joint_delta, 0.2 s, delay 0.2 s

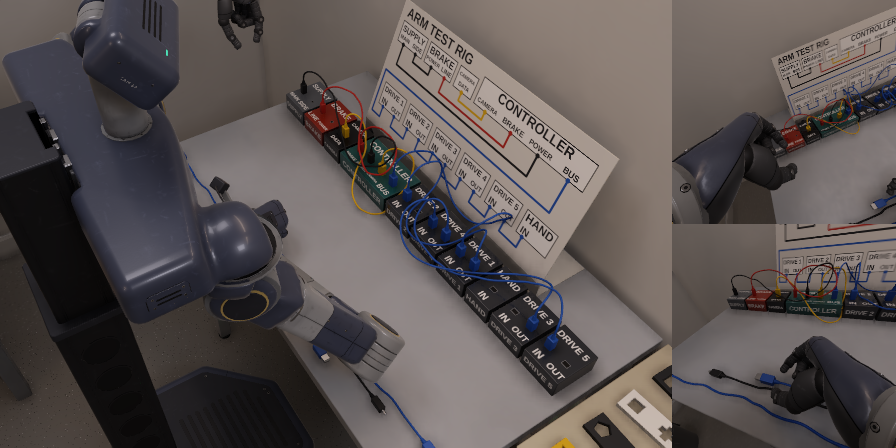R joints 17 38 -114 119 -14 -76 125, 262 144 43, -2 67 -74, 100 2 -1, 15, tips 15 26 124, 15 68 125, 7 43 74, -10 40 66, -21 39 60. L joints 92 80 -46 106 100 -94 21, 379 363 312, 0 -34 -94, -100 -1 0, 15, tips 16 -26 124, 15 -68 125, 6 -43 74, -10 -40 66, -21 -39 60. Torso joints 537. Base. Camera -115 -774 1117, 35 57 -74, 85 -53 0

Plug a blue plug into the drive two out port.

R505504500500504503498501t500500500i500500500m500500500r500500500l500500500 L500500500500500500500499t500500500i499500500m500500500r500500500l500500500 B500500500
